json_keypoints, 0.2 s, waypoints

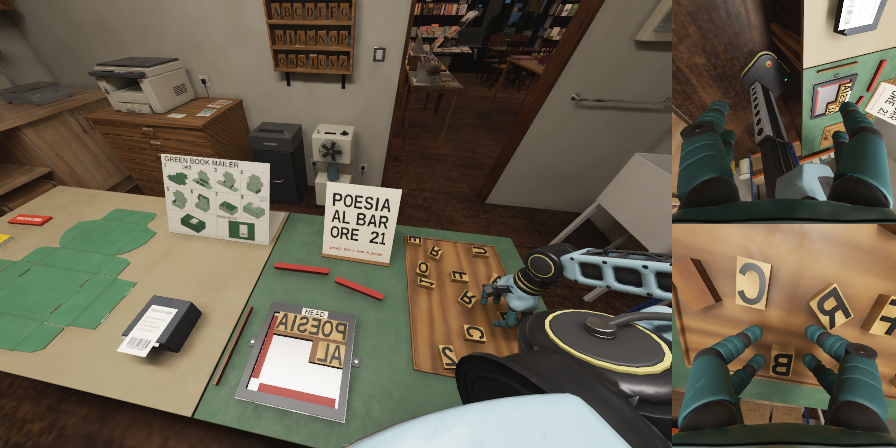R 184 -539 67, 0 1 -100, 93 -36 0, 44, tips 19 -30 131, 19 30 131, -19 30 131, -19 -30 131. L 244 432 350, 0 -39 -92, 72 -64 27, 112, tips 19 66 131, 19 -66 131, -19 -66 131, -19 66 131. Base. Camera 125 -34 655, 65 -30 -70, -42 -91 0
{"right": {"points": [184.4, -540.4, 187.4, 154.8, -527.6, 67.6, 213.9, -550.8, 67.3], "thumb": [18.6, -29.9, 131.1], "index": [18.6, 29.8, 131.2], "middle": [-18.6, 30.0, 131.2], "ring": [-18.6, -29.9, 131.0]}, "left": {"points": [244.5, 479.4, 460.2, 291.6, 390.2, 367.6, 197.0, 474.6, 331.9], "thumb": [18.6, 66.1, 131.0], "index": [18.6, -66.1, 131.0], "middle": [-18.6, -66.1, 131.0], "ring": [-18.6, 66.1, 131.0]}, "base": [0.0, 0.0, 0.000]}

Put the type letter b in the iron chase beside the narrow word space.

{"right": {"points": [161.2, -587.5, 180.3, 132.9, -571.1, 60.5, 188.4, -603.0, 60.1], "thumb": [18.6, -30.0, 131.1], "index": [18.6, 29.9, 131.2], "middle": [-18.6, 29.7, 131.2]}, "left": {"points": [245.2, 479.7, 459.8, 291.8, 390.1, 367.4, 197.9, 475.2, 331.5]}, "base": [0.3, -0.6, 0.001]}
